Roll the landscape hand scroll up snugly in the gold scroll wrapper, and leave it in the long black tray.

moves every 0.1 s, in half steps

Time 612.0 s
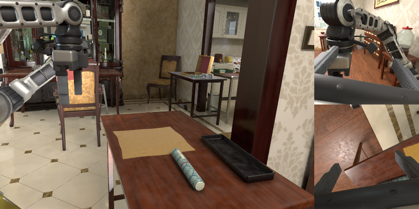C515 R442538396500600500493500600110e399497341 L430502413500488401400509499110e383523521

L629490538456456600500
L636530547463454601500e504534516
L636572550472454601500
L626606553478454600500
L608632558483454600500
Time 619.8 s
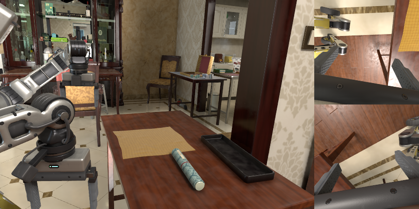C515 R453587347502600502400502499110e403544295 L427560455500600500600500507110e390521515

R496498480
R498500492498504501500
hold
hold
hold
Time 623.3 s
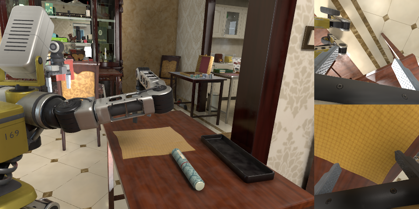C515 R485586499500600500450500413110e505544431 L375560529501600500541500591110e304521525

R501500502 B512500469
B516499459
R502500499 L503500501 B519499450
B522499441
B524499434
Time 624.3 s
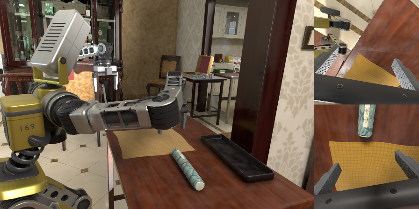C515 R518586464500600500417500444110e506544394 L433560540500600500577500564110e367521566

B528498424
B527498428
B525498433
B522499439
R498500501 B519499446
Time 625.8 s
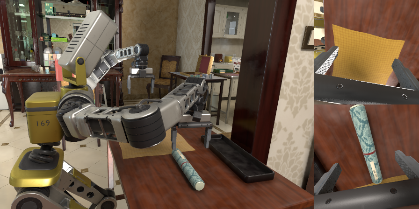C515 R532587425500600500402500480107e494544365 L481560527500600500595500530110e430521577

R492548515500496500478
R493556517500494500500
R492548515500494500500
R495528507
hold
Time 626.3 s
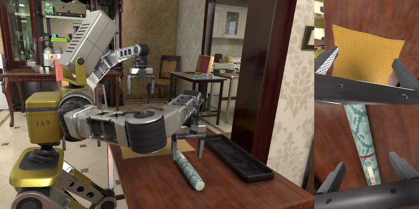C515 R530598429500600500403500476088e496548366 L481560527500600500595500530110e431521577

R500500500
hold
R500504500
R500522500
R500542500
R502550499
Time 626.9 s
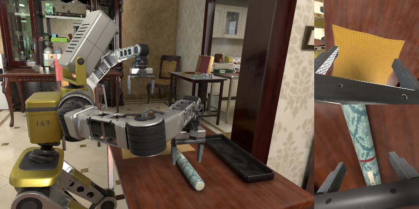C515 R530604429500600500403500476088e496550365 L481560527500600500595500530110e431521577

R500548500
R500538500
R500526500
R500512500
R500504500
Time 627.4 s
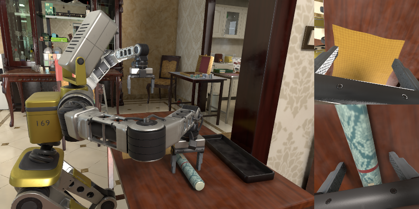C515 R530611429500600500403500476088e496553365 L481560527500600500595500530110e431521577

R500504500500500500460
R500504500500500500460e501496502
R500504500500500500460e500496500
R500504500500500500491e501498502
Re501500502
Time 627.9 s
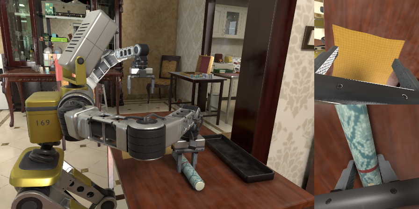C515 R530611429500600500403500476043e496552365 L481560527500600500595500530110e431520577

hold
hold
R500504500500500500488
hold
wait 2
R500488500500500500494
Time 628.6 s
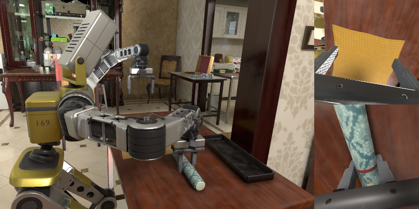C515 R530611429500600500403500476037e496552365 L481560527500600500595500530110e431520577

R500458500
R500428500
R500414500
R500432500
R500468500
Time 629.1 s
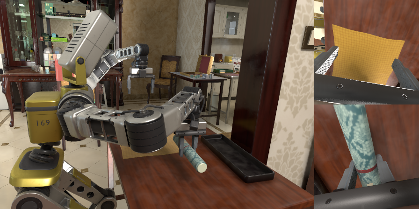C515 R530594429500600500403500476037e495548366 L481560527500600500595500530110e431520577

hold
R500500500
hold
B498500500
B493500500
B491500500
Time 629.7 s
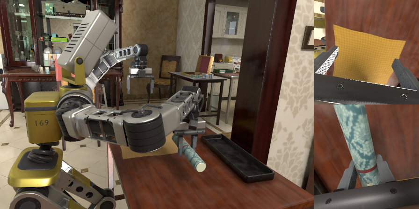C515 R529594428500600500403500476037e494547365 L479560526500600500595500530110e429520576

B494500500
hold
hold
hold
hold
R488500520
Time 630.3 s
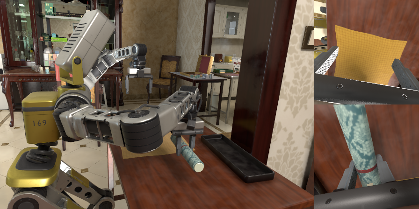C515 R528594428500600500403500476037e493547365 L478560526500600500595500530110e428520576

R476500544500498500500
R462500570
R452500589500498500500
R446500599500496500500e537480569
R446500599
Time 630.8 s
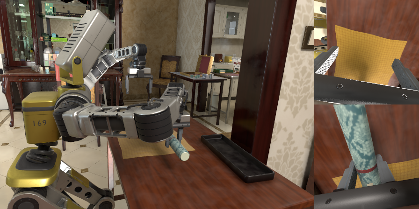C515 R519594444500600500403500474037e501545377 L478560526500600500595500530110e428520576

R447500596501498502500
R447500596501498502500
R446500599
R446502599502496499500e516486594
R447504596e509488597
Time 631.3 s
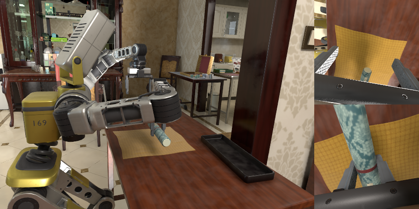C515 R502595474500600500404500472037e507541402 L478560526500600500595500530110e428520576

R450510593e503494596
R459534576501498502500e500510581
R471556556
R485562531
R492554511
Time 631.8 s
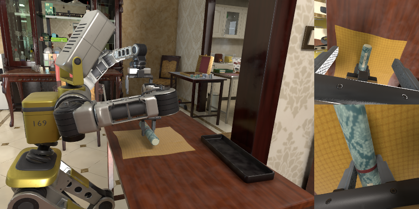C515 R492605492500600500404499470037e508545422 L478560526500600500595500530110e428521576

R498538501
R500524500500498500517 L497502499500500500482
L490516494
R500498500 L479534486500500500464
R501480497 L466556479
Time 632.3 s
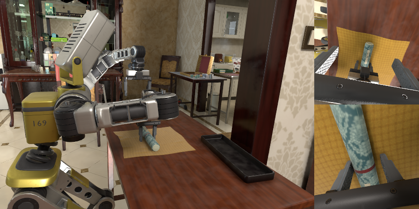C515 R492611492500600500405500470054e508548422 L476564525500600500595500530110e428522577

R497458495 L456570473500500500460
R484444474 L450574470500500500460e494512510
R468444449500502500495 L450576470500500500467e499510507
R459464427 L452576469e508512502
R451490417500500500494 L456578469498500501497e518516500
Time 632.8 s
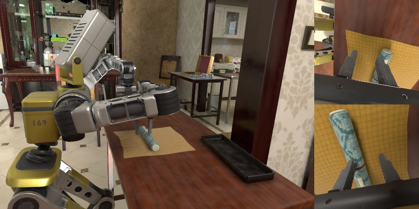C515 R486599482500600500404500470049e508541413 L463584517501600500595499530038e427526579

R447504413 L462580468e530514493
R448508415498500501495 L471580468500500500500e543512486
R454522427 L482572471e549514481
R465534444500500500497 L492560477e544514481
R479540466 L499544485
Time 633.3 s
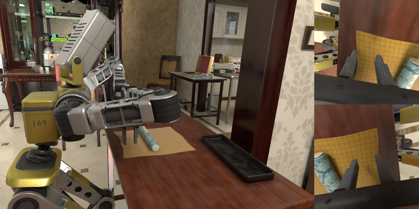C515 R474603462500600500405501470034e507542398 L457604509500600500595500530035e438529576

R490538485 L501530488
R496524497 L502516492
R500508500 L502504499
hold
hold
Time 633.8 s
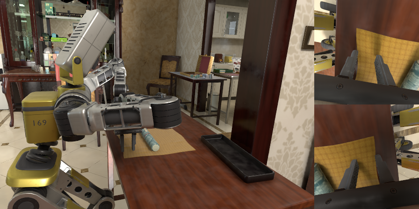C515 R473608460500600500405500470034e507545397 L457608507500600500595500530035e442531574

R508502502 L507502501
R516506505 L513506502
R513516502 L509514504
R503522501 L503520501
R498514501 L500514500
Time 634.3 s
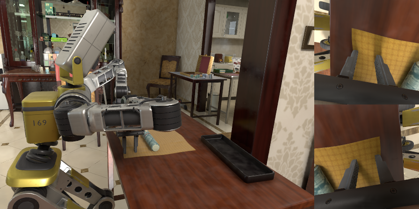C515 R475611460500600500405500470034e508547396 L459611508500600500595500530035e443532574

Re499494503
hold
hold
R505510502498500501490 L505512502500500500490
R511512503499500503490 L511512503501500502490
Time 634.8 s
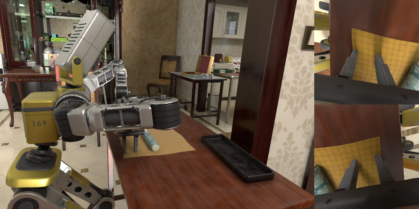C515 R475611460500600500405500470027e507546397 L459611508500600500595500530028e443533574

R514512504501500502490 L514514506501500502490
R516512505500500500490 L516514505500500500490
R515512503498500501490 L517514507500500500490
R515512503498500501493 L514514506500500500490
R513512502500500500495 L510514506
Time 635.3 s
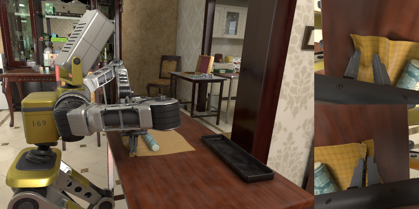C515 R478611462499600500405499470005e507547396 L462611509500600500595500530018e443534574

L506512503501500502491
R504504500 L505504504501500502492
R504498500 L504498503
R503496501 L501496502500500500495
hold
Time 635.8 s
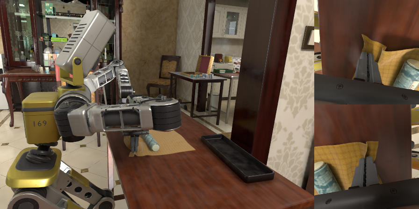C515 R479611462499600500405499470002e507547396 L463610509499600500595501530002e443534575

hold
hold
hold
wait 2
R503486501 L503488501499500498500
R507472501 L505470502e487480500
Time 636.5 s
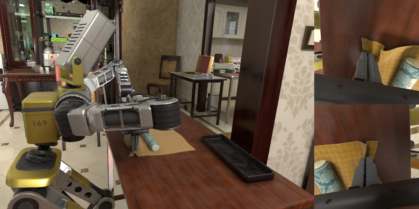C515 R480608462499600500405499470002e507546396 L464608509500600500595500530001e442533575

R515458503 L516454505
R524450507498500501500 L527446508499500503500
R536450512498500508500 L539448513498500510500
R542458514496500514500 L544456515497500515500
R529478507497500511500 L529474507
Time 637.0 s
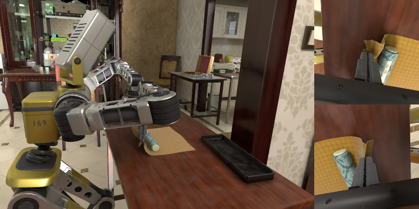C515 R488596465493600498405492470002e506542395 L472595512492600497595508530001e440529575

L510492502499500503500
hold
R500500500
hold
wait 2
R524496507498500508500 L525482509498500508500
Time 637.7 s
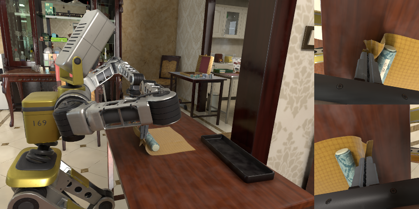C515 R488596465492600498405492470002e506542395 L473595512492600498595508530001e440529574

R546490514493500517500 L551466516496500518500
R554496516493500522500 L568480521493500522500e533508480
R551504516493500522500 L570504521493500522500e543518475
R551512516493502522500 L566522522493500522500e548526472
R549518515493500522500 L560534518493500522500
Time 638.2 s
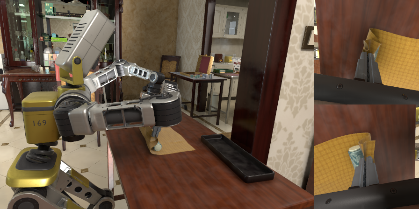C515 R502596469473596492408472471002e508546402 L489593517473596492592528529001e450533569

R542524511493500522500 L550540517494500519500
R535524511493500517500 L538540512496500518500
R522520507496500509500 L522530507497500511500
R509514504499500503516 L509518504499500503517
R508506502 L508506502
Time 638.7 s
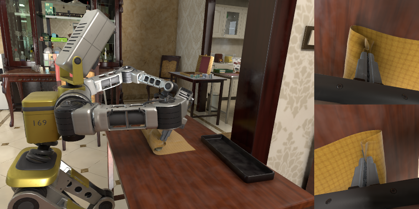C515 R509601471461591488413459473016e510551409 L498601520461591488587541527004e458541563

R514500504 L514500504
R517494507 L520492503
R517484511501500497504 L522482499499498498503
R511472517505500493500e497476506 L518470491500498491500
R500464521511502487520 L508460480498498483520e487472505
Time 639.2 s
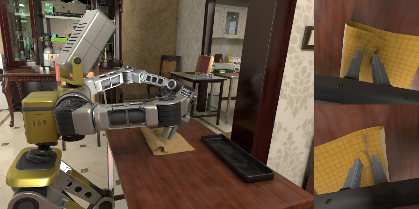C515 R513598474463592489412461472022e509549412 L503598520463592487588539528021e459540561

R483466523517502484500 L494466467497498477500e476466515
R472476524518502483520 L481480460496498475520
R465490523517502482500 L474494460496498475500
R459498522517504482520 L469502460496498475520
R458502520517504482500 L470502461496498475500
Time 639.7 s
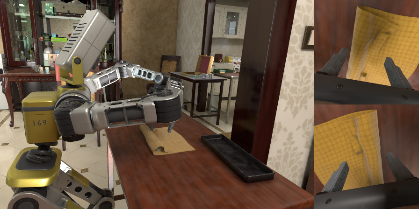C515 R506593480479598505407481470082e508545406 L498593510486598484594518528082e452534567

R464504517517502482508 L474502464496498475508
R472502515517502482500 L480502470494498476500
R480502513518502483500 L485502476495498478500
R489500508 L491500487497498486500e486490508
R496500502504500498500
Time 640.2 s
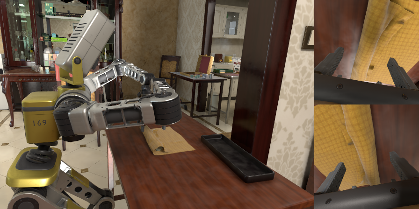C515 R499593484493598520405500470090e508544401 L493593502506598480595500530090e446531571

hold
hold
R500510500 L500514500
R500522500500500500493 L500528500500500500494
R500532500 L500538500
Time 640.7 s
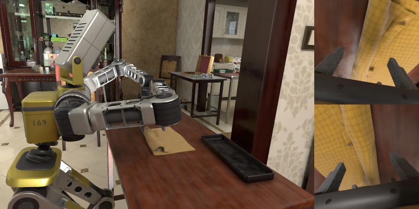C515 R499596484493598520405500470083e508545401 L493596502506598480595500530088e447533571

R500536500500500500492 L500544500500500500488
R500536500 L500544500
R500534500500500500492 L500540500500500500492
R500526500 L500532500e505508497
R499518498500500500495e500502500 L500524500500500500466
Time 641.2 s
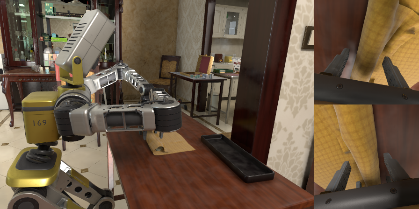C515 R499605484493598520405500470067e509550401 L493607503506598480595500530068e449537571

R500510500 L500510500
hold
R500502500
R502502499500500496500 L500502500500500504500
R504506500505500479500 L501498502495500521500
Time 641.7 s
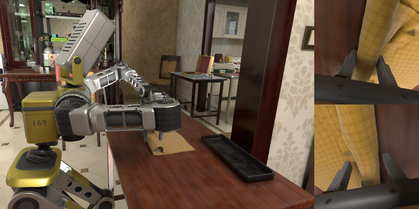C515 R499606484495598520405501470062e509549401 L493608502506598480595501530039e449537571

R508508502512500462497 L501494502488500541500
R514498504517500448500 L500486500483500557500
R514488504518500440500 L500480500479500563500
R511486503517500443500 L501484497480500560500
R509488504516500453476 L502490499483500550500e536536465
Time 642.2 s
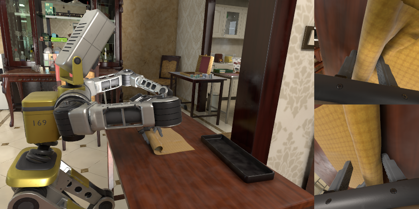C515 R501605484538586533416548473059e508546400 L493605503459584465582551526039e458547565

R506494503510500472500 L502494499490500528500e520518478
hold
hold
R503498501500500500496 L497500499500500500521
hold
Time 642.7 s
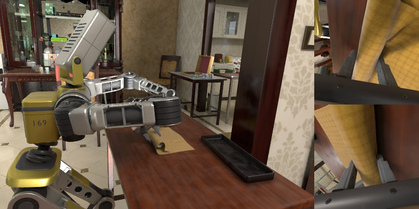C515 R502605485548579537423558475039e508546402 L493604503449577462575561524047e461549562

hold
hold
R499500498499500503500 L500502500503500496500
R502500499493500517500 L505502502508500480500
R502500499489500535500 L508502502512500462500
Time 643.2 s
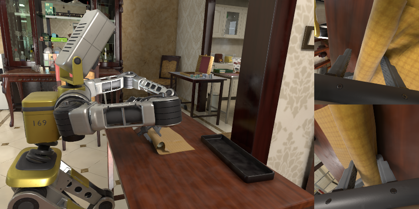C515 R502605485544583535420554474039e508546401 L493604503454581464579556525060e460548563

R501498502486500550500 L511498503516500446500e464456530
R501496502482500560500 L514498504520500435500e457444530
R501494502479500568500 L517498507523500429500
R500494500479500570500 L517496507525500423500
R500494500479500570500 L516494505525500423500
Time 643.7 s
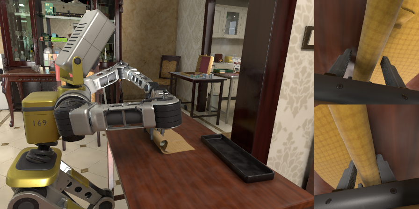C515 R503604485498598520405504470039e509548403 L497604504503598480595503530060e449535570

R498494501480500569500 L514492506523500424500e474452498
R499494503481500567500 L514492506521502430500e490464490
R501494502481500562500 L514492504522502434500
R503494501484502554500 L513494502518500440500
R503496501486502546500 L512494501513500448475
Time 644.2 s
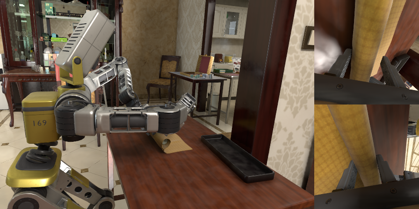C515 R503602485437578502424439476039e510558418 L500603505567574500572434522060e449529568

R502498499492500527500 L509494500507500467500
L504496500504500486500
R500500500498500501500
R498502501498500501521
hold
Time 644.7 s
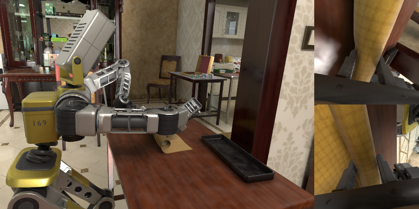C515 R503602485428569499432429479053e509561422 L501602505578563503561423519039e452532567

R500500500
hold
R500500500502500499500 L500500500498500501500
R502502499507500483500e504480478 L498502501493500517500
R504504500512500459500 L497504499488500538500
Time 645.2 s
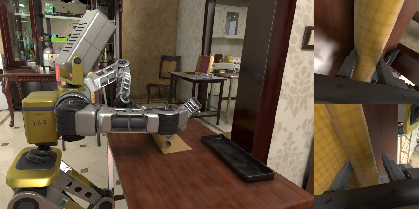C515 R503602485431573500429433477060e509560420 L501602506574567502565427520039e451531567

R505502502516500441500 L496502500484500554500e467478515
R505502502520500435500 L495502498481500562500e476516524
R508502502524500426500e494450433 L494500497476498570500e498554526
R510502502526500416500 L491502496474498579500e519558510
R510500502526500413500 L489502497474500584500
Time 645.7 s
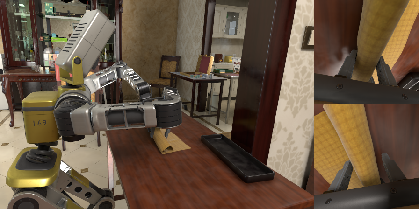C515 R505603486490598518405496470060e509547404 L500603505523596487593482531039e448537572

R508498502526500413500 L488500495474502582500
R508498502526500416500e492464493 L490498494473502580500
R506496503526498421500 L491496496473500578500
R506494503523498429500 L494496497478500569500
R506492503521500437500 L495496498481500558500
